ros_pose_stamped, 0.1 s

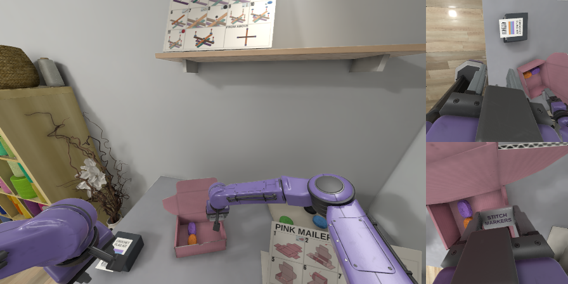R 584 -179 929, 32 -6 -95, -19 -98 0, 69. L 408 195 1112, 26 13 -96, 73 -67 11, 47. Base. Camera 138 -26 1539, 87 -26 -43, -29 -96 0
right_pose: {position: {x: 0.5840, y: -0.1790, z: 0.9289}, orientation: {x: 0.982, y: -0.096, z: 0.164, w: 0.016}}
right_gripper: {position: 0.0693}
left_pose: {position: {x: 0.4084, y: 0.1954, z: 1.1121}, orientation: {x: -0.902, y: -0.406, z: -0.149, w: 0.005}}
left_gripper: {position: 0.0475}
base: {forward: 0.0000, left: 0.0000, turn_left: 0.000}

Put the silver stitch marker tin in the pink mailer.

right_pose: {position: {x: 0.5993, y: -0.1448, z: 0.8950}, orientation: {x: 0.982, y: -0.071, z: 0.174, w: 0.012}}
right_gripper: {position: 0.0634}
left_pose: {position: {x: 0.4084, y: 0.1952, z: 1.1121}, orientation: {x: -0.902, y: -0.406, z: -0.148, w: 0.004}}
base: {forward: 0.0001, left: 0.0000, turn_left: 0.000}
